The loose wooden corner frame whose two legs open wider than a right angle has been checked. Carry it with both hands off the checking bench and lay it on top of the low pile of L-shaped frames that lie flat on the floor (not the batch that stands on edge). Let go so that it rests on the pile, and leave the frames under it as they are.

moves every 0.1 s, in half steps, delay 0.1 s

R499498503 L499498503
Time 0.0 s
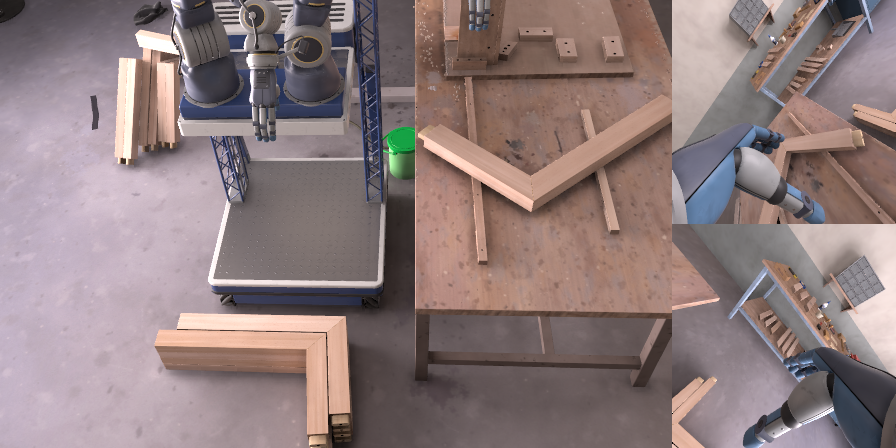C548 R444741539500600500492500400081t513490603i518589604m503590605r489590602e398653619 L559729610500600500508500600081t513510603i518411604m503411605r489410602e489657622

R509502507500496500500 L505502497
R525506511498488501500 L517510490499496498500
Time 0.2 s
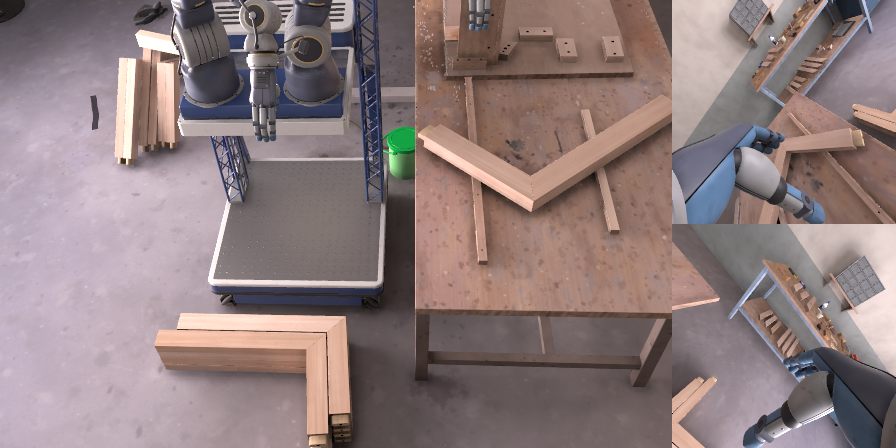C548 R444741539500600500494500400081t513490603i518589604m503590605r489590602e398653619 L560730610500600500508500600081t513510603i518411604m503411605r489410602e489657622

R544512516497480502500 L530520480501494497500
R560516523497472502500 L539526472501492497500
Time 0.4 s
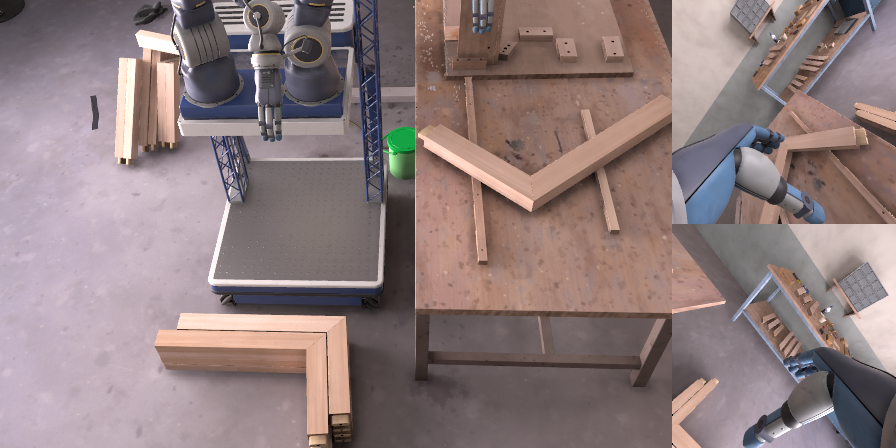C548 R449743541499600499501499400081t513490603i518589604m503590605r489590602e399653618 L563732608501600500505500600081t513510603i518411604m503411605r489410602e492658622

R575522528497466502500 L549532464500490496500
R586526533496460500500 L556538460501488495500
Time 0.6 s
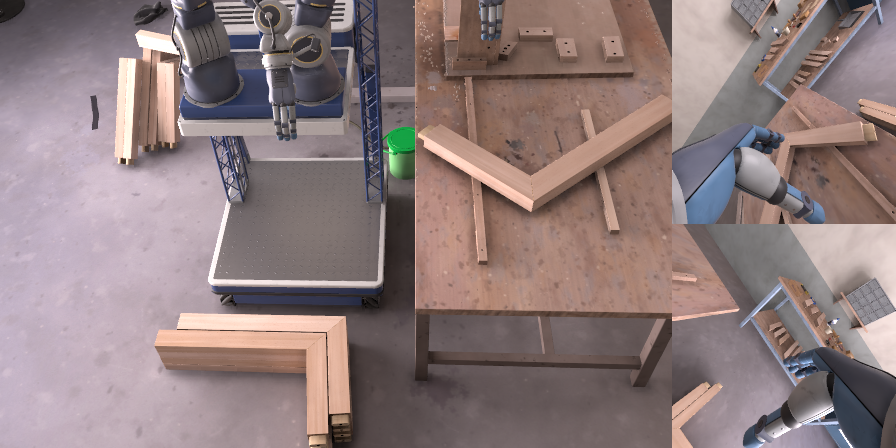C548 R457745544498600498514498401081t513490603i518589604m503590605r489590602e401653615 L568735604502600500502500600081t513510603i518411604m503411605r489410602e496660621

R592528534494456501500 L561542457501488495500
R595528535494454501500 L562542456501488495500
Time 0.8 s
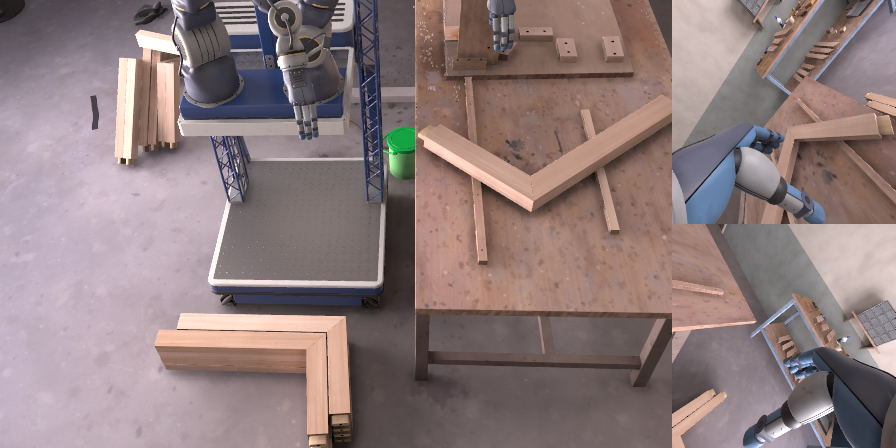C548 R467748547498600495530496405081t513490603i518589604m503590605r489590602e405654612 L575740599504600501497499600081t513510603i518411604m503411605r489410602e501662619

R595530535494452501500 L561542457500486493500
R592530534495450503500 L560542456502486492500
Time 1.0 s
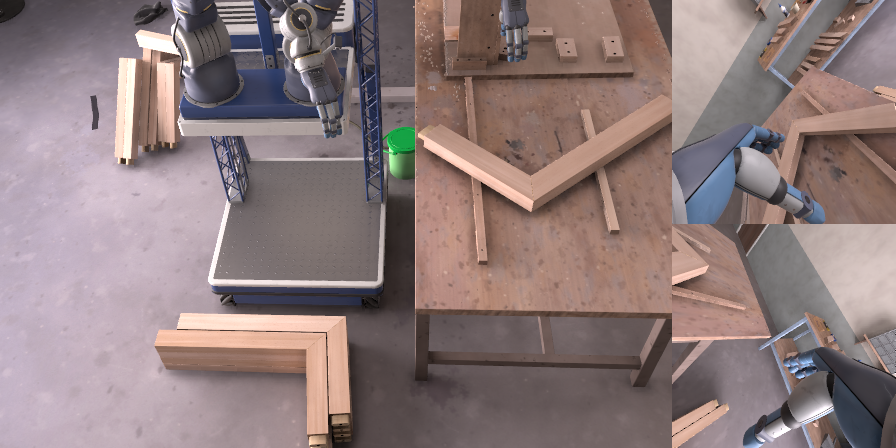C548 R478752551499600493547494412081t513490603i518589604m503590605r489590602e409656608 L582745594506600502492498600081t513510603i518411604m503411605r489410602e506665617

R592530534495450503500 L559544458503484494500
R591532532494448501500 L559544458500484493500
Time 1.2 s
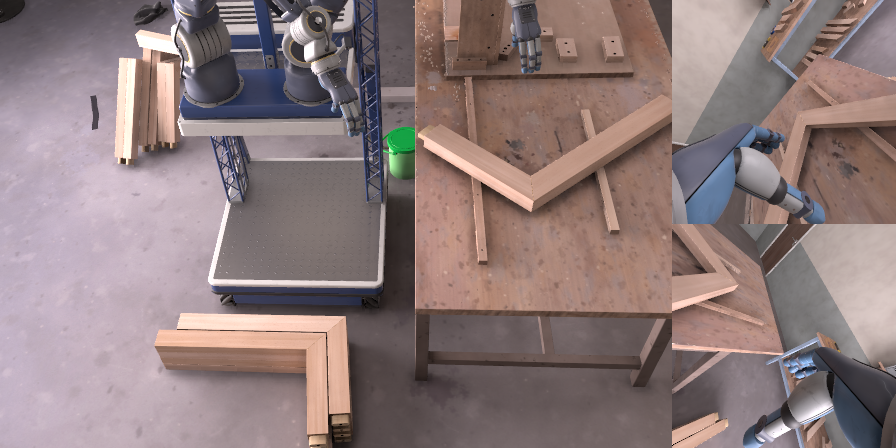C548 R488755554499600490563493422081t513490603i518589604m503590605r489590602e414658604 L589750589508600504486497599081t513510603i518411604m503411605r489410602e511668615

R589534533494446501500 L559544458500486493500
R586532533494446501500 L557544459500486493500
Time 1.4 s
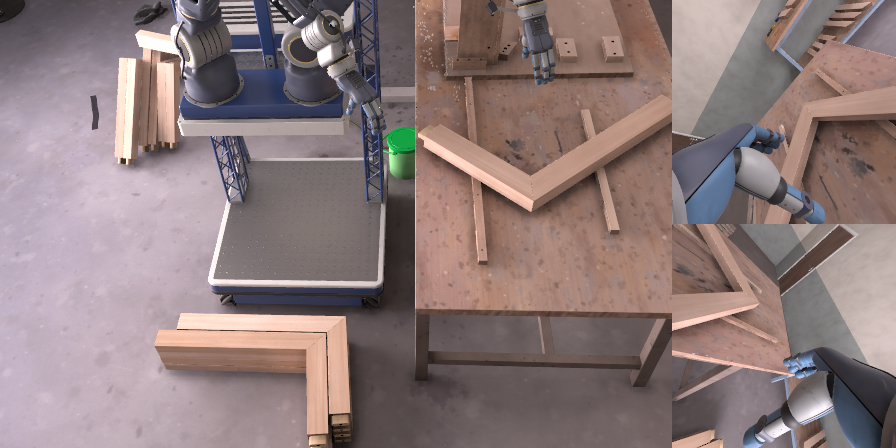C548 R498759558500599488577493437081t513490603i518589604m503590605r489590602e420660599 L595755584510599505480497598081t513510603i518411604m503411605r489410602e516672612

R583532530494448501500 L556544460502484492500
R580532530492448502500 L552542462502484492500
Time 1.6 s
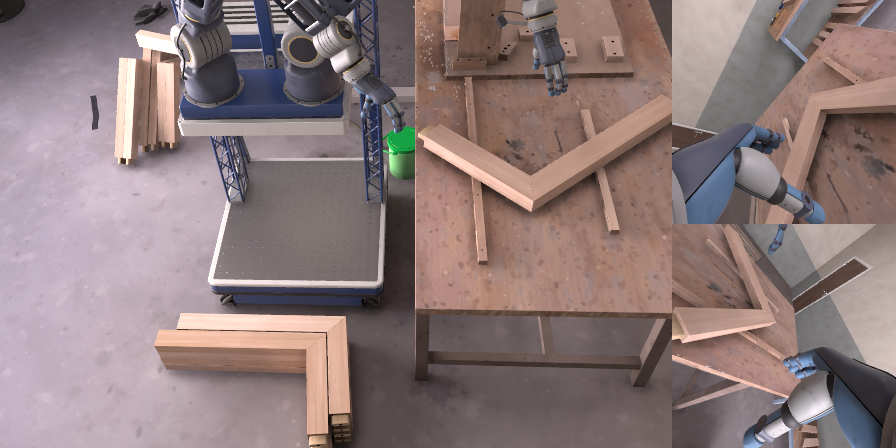C548 R507763561502599486588492454081t513490603i518589604m503590605r489590602e425664595 L602760580512599506475497597081t513510603i518411604m503411605r489410602e520676609

R577532529492446502500 L550542463500484493500
R575532528495446503500 L548540467500484493500
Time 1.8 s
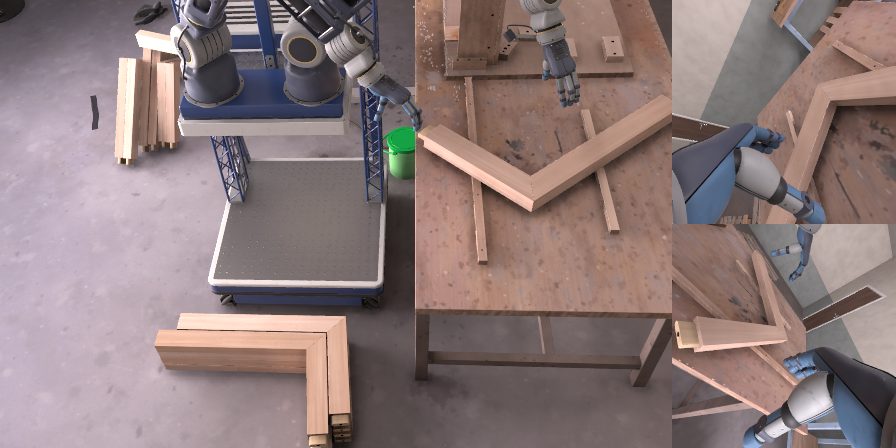C548 R516767564503599483596492473081t513490603i518589604m503590605r489590602e430668590 L608765576514599507469497595081t513510603i518411604m503411605r489410602e524681606

R569532527495446503500 L545540466500486493500
R566532526494446501500 L542538468500486493500
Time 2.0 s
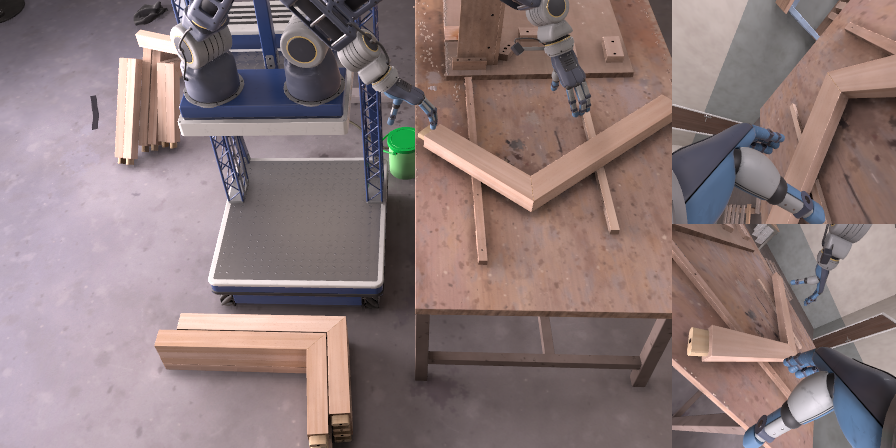C548 R524771567505598483600493494081t513490603i518589604m503590605r489590602e437672590 L613770572516598509463498593081t513510603i518411604m503411605r489410602e528685603

R562532522494446501500 L540538469502484492500
R559532521494446501500 L539538472502484492500
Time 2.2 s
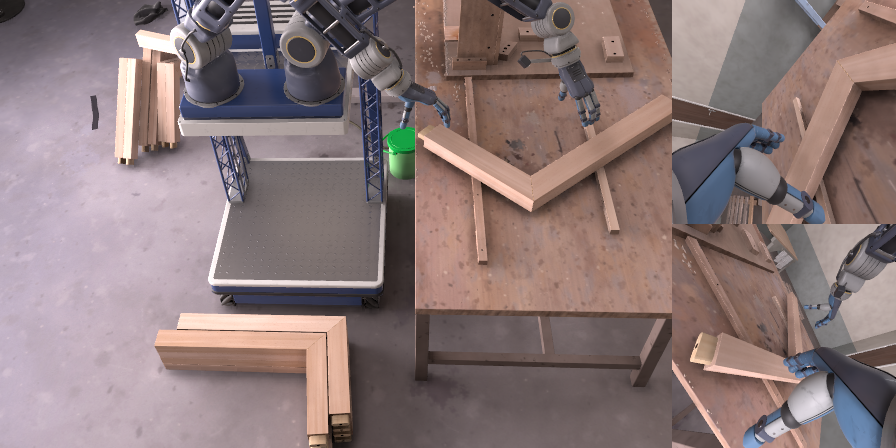C548 R531775569508598482599494515081t513490603i518589604m503590605r489590602e443677590 L618774568518598510458498591081t513510603i518411604m503411605r489410602e530690600

R556532520494446501500e551552488 L536536474501484495500
R553532520492448502500e549556485 L535534477501484495500
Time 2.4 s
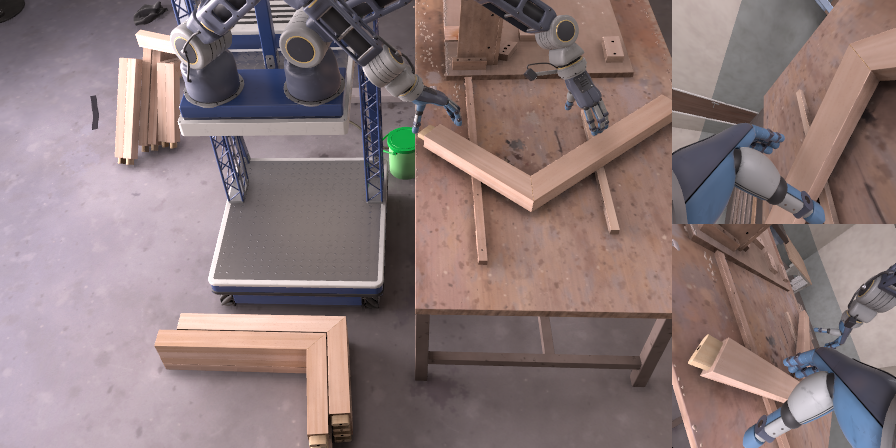C548 R537779571511598482594496535081t513490603i518589604m503590605r489590602e449683589 L622779566519597512452498588081t513510603i518411604m503411605r489410602e533694597

R545530518495452503500 L529532478502486492500
R534526515495458503500 L523526484500488493500
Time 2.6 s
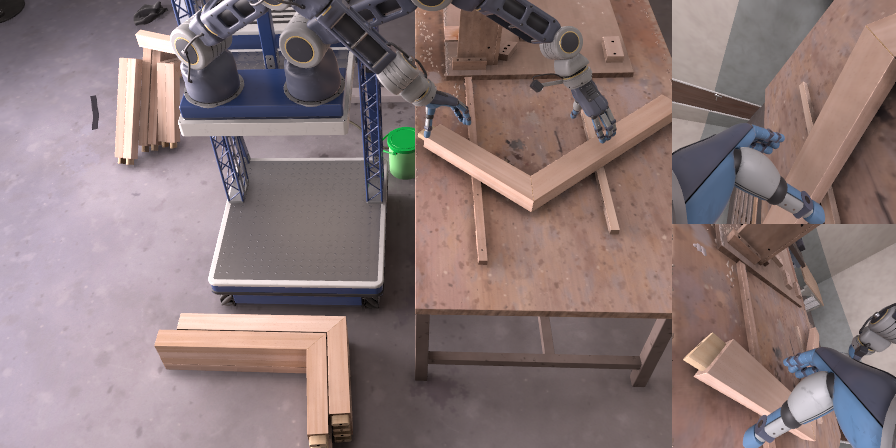C548 R543782573513597482585498552081t513490603i518589604m503590605r489590602e454689588 L626783563521597514448499585081t513510603i518411604m503411605r489410602e534698594

R525520511496466500500 L516518488500492496500
R518514510497476499500 L512514493501494497500
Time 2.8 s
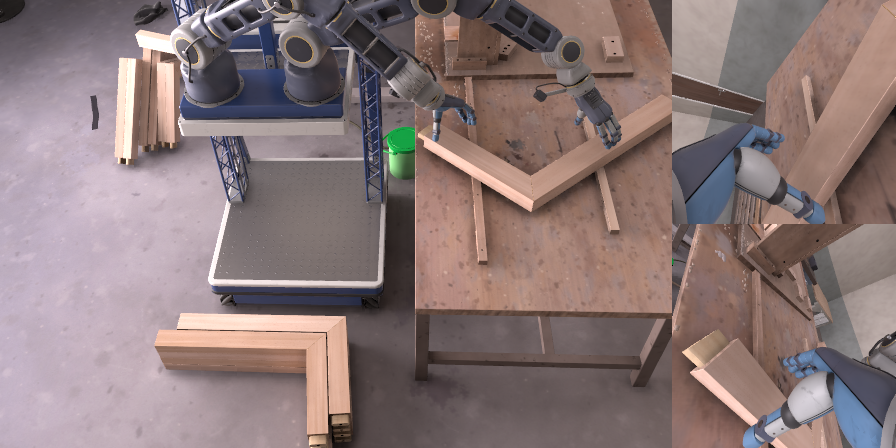C548 R546785574515597482578500563081t513490603i518589604m503590605r489590602e458693587 L628785561522596515445500583081t513510603i518411604m503411605r489410602e535701592

R510506506498486501500 L507508496501496497500
hold
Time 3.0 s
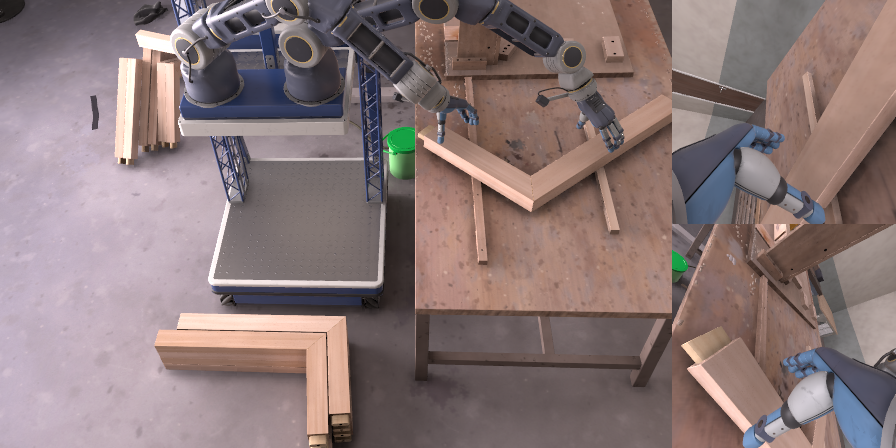C548 R547786575516597482574500568081t513490603i518589604m503590605r489590602e459695587 L629786561522596516443500582081t513510603i518411604m503411605r489410602e536703591

R499498503
hold
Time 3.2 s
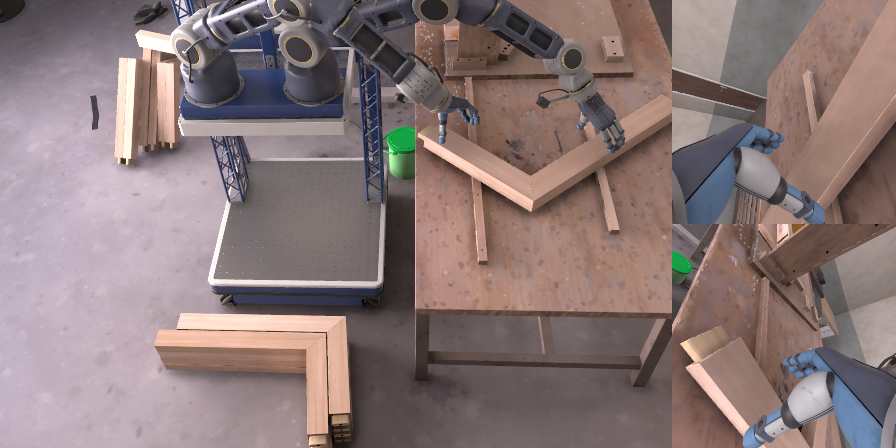C548 R548786575516597482573500568081t513490603i518589604m503590605r489590602e460696587 L629786561523596516443500582081t513510603i518411604m503411605r489410602e536703591

hold
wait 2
R497494502 L496494505
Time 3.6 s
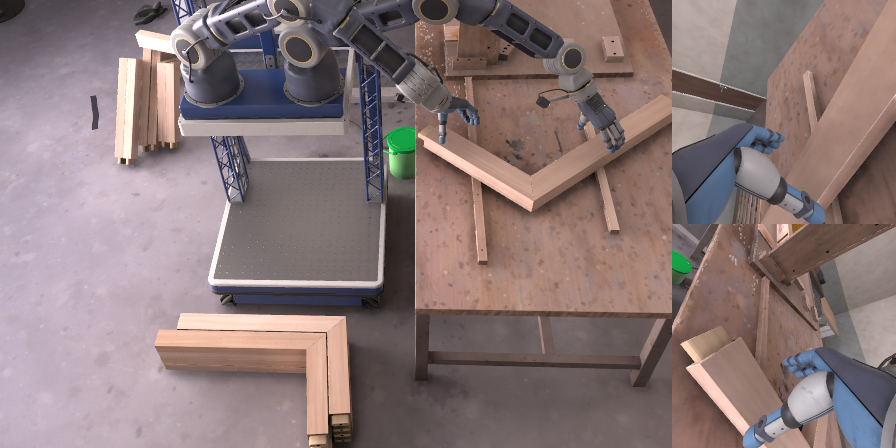C548 R548786575516597482574500568081t513490603i518589604m503590605r489590602e460696587 L629786561523596516443500582081t513510603i518411604m503411605r489410602e536703591

hold
L498494504
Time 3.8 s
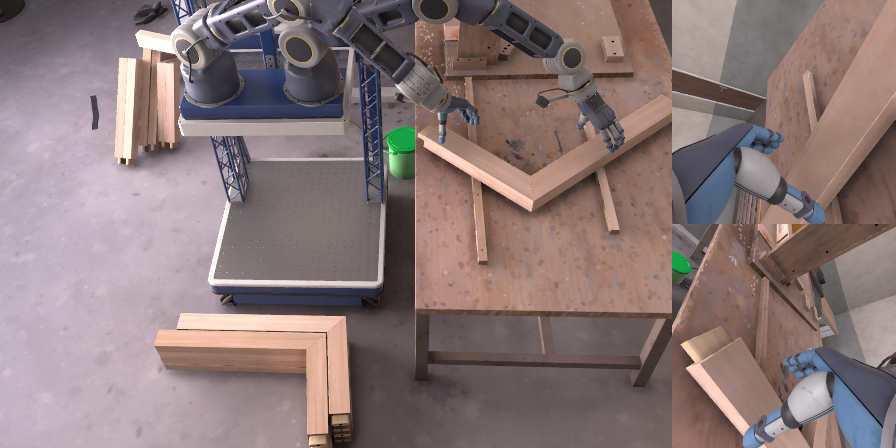C548 R547786575516597482574500568081t513490603i518589604m503590605r489590602e459695587 L629786561523596516443500582081t513510603i518411604m503411605r489410602e535702591

hold
hold
R498510504 L498510501
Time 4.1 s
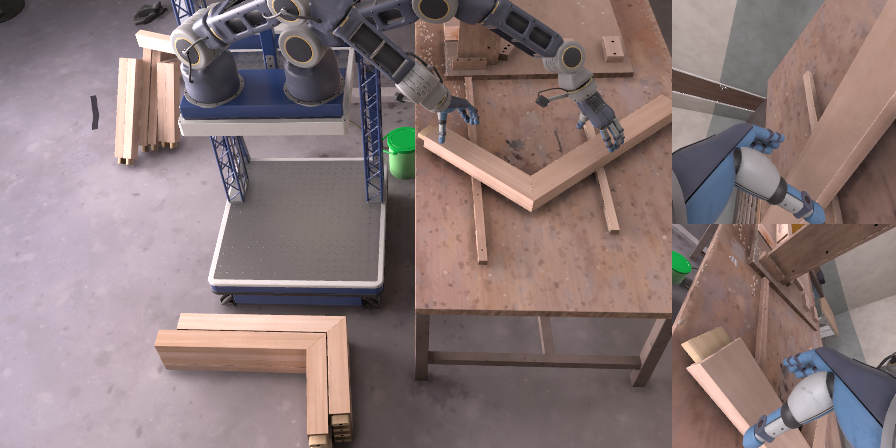C548 R547786575516597482574500568081t513490603i518589604m503590605r489590602e459695587 L629786561523596516443500582081t513510603i518411604m503411605r489410602e535702591

R498524504 L499524503
R498542501 L499542503
